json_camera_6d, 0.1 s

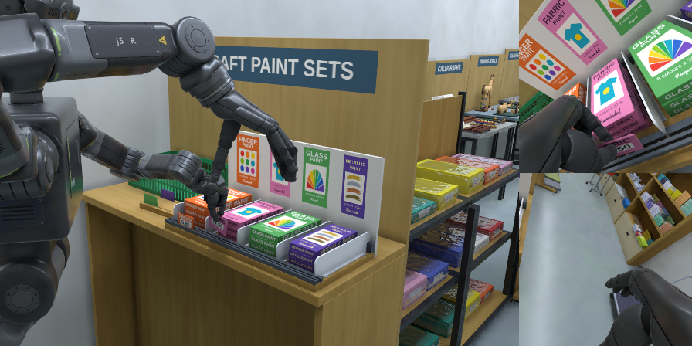R -13 1 794, -2 96 26, 97 -4 22, 96, tips 15 -12 123, 21 106 124, 4 106 125, -13 107 122, -28 104 102. L -122 129 1461, 2 91 41, -56 35 -75, 0, tips 15 -38 123, 17 -51 125, 7 -45 63, -10 -42 56, -22 -41 51. Base. Camera 613, 2 -97 -26
{"right": {"position": [-0.013, 0.001, 0.794], "rotation": [-0.224, -0.260, 0.939, 0.974, -0.042, 0.221], "gripper": 0.096, "thumb": [0.015, -0.012, 0.123], "index": [0.021, 0.106, 0.124], "middle": [0.004, 0.106, 0.125], "ring": [-0.013, 0.107, 0.122], "little": [-0.028, 0.104, 0.102]}, "left": {"position": [-0.122, 0.129, 1.461], "rotation": [0.831, 0.210, -0.515, -0.556, 0.351, -0.754], "gripper": 0.000, "thumb": [0.015, -0.038, 0.123], "index": [0.017, -0.051, 0.125], "middle": [0.007, -0.045, 0.063], "ring": [-0.010, -0.042, 0.056], "little": [-0.022, -0.041, 0.051]}, "base": [0.000, 0.000, 0.000]}

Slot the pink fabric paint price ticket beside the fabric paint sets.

{"right": {"position": [-0.014, 0.001, 0.794], "rotation": [-0.224, -0.260, 0.939, 0.974, -0.042, 0.221], "gripper": 0.096, "thumb": [0.015, -0.012, 0.123], "index": [0.021, 0.106, 0.124], "middle": [0.004, 0.106, 0.125], "ring": [-0.013, 0.107, 0.122], "little": [-0.028, 0.104, 0.102]}, "left": {"position": [-0.122, 0.136, 1.463], "rotation": [0.838, 0.212, -0.503, -0.546, 0.353, -0.760], "gripper": 0.000, "thumb": [0.016, -0.047, 0.121], "index": [0.019, -0.041, 0.122], "middle": [0.007, -0.045, 0.062], "ring": [-0.010, -0.042, 0.056], "little": [-0.021, -0.042, 0.051]}, "base": [0.000, 0.000, 0.000]}
